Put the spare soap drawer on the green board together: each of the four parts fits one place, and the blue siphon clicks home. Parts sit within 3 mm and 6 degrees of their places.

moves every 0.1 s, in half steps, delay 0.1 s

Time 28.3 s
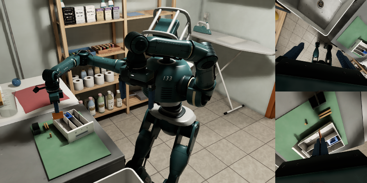C529 R390678519500600500452500588002e413626590 L498609428499600500418499558110e561578461

R524510498501456498500
R513510498501476498500
R504508499500490500500
hold
hold
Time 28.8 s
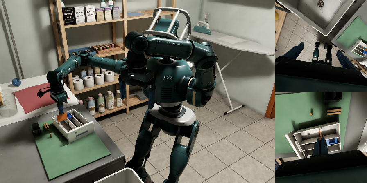C529 R394680518500600500434500575002e413627591 L498609428499600500418499558110e561578461

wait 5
R501502503
R501504503
R501506503
R499508502
R500508500
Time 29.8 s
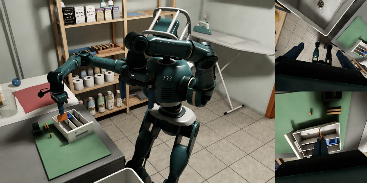C529 R394681519500600500434500575002e413627591 L498609428499600500418499558110e561578461

R500508500
R500506500
R500506500
R500508500498500499500
R500508500
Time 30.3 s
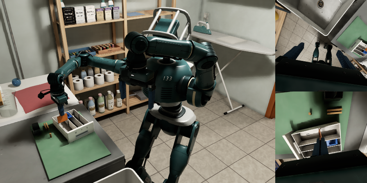C529 R394683519500600500434501576002e413628591 L498609428499600500418499558110e561578461

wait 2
R500500500
hold
R500502500
R500510500
R500518500
R500526500
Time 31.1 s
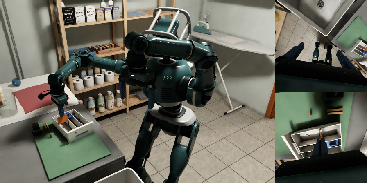C529 R394685519500600499434501576002e413629592 L498609428499600500418499558110e561578461

R500532500
R500530500
R500526500
R502520501
R500514500
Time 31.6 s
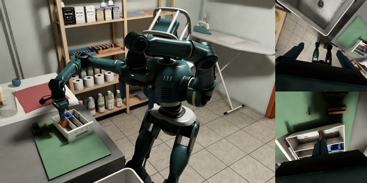C529 R394693519500600499435501576002e413631591 L498609428499600500418499558110e561578461

hold
hold
hold
R500502500500500500515
R500500500
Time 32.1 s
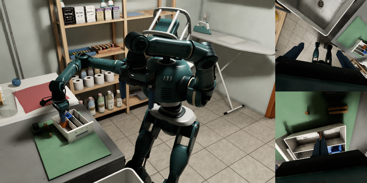C529 R394694519500600499435501576002e413631591 L498609428499600500418499558110e561578461

hold
hold
hold
hold
hold
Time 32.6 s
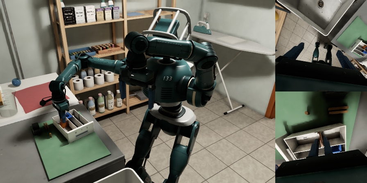C529 R394694519500600499435501576017e413631591 L498609428499600500418499558110e561578461

hold
R496484499
R490468499500502500500
R468456494500504500500e499480485
R445454488502508501507
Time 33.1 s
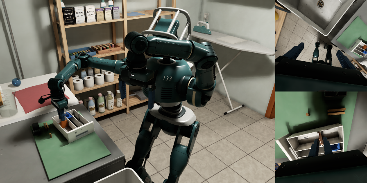C529 R390688518500600499436501576017e412629590 L498609428499600500418499558110e561578461

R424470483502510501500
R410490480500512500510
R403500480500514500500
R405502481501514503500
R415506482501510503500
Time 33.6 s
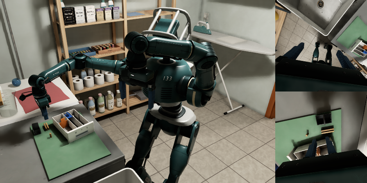C529 R367684513501600500445500583030e411626574 L498609428499600500418499558110e561578461

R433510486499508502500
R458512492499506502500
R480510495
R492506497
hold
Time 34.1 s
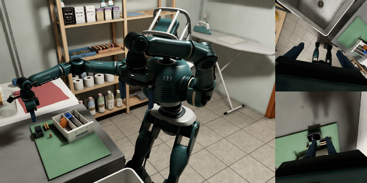C529 R357686511500600500448500586030e411628563 L498609428499600500418499558110e561578461

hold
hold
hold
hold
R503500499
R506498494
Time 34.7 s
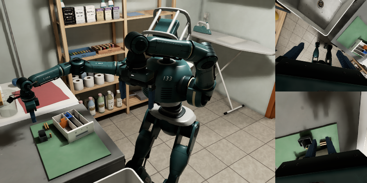C529 R357686511500600500448500586030e411628563 L498609428499600500418499558110e561578461

R522498478
R538500462500498500500
R545500454
R542500457500498500500
R529500472
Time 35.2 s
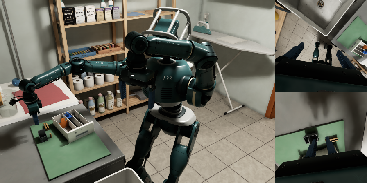C529 R365686503500600500448500585030e411627561 L498609428499600500418499558110e561578461

R513500487
hold
hold
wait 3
R501500498
R504500495
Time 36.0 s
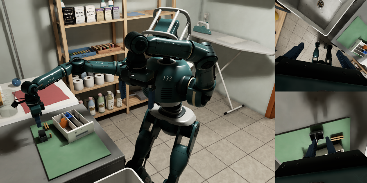C529 R368686500500600500447500585030e411627561 L498609428499600500418499558110e561578461

R513500486
R520500477
R517500482
R509500492
hold
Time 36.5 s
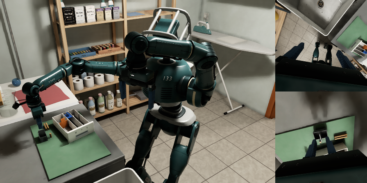C529 R371686496500600500447500585030e412627559 L498609428499600500418499558110e561578461

R500500500
hold
R500502500
hold
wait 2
R500508500
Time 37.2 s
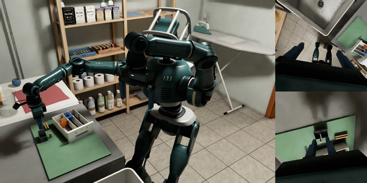C529 R371686496500600500447500585030e412627559 L498609428499600500418499558110e561578461

R500518500
R500526500e500504500
R500532500e501502498
R500532500e499510497
R500528500500500500470
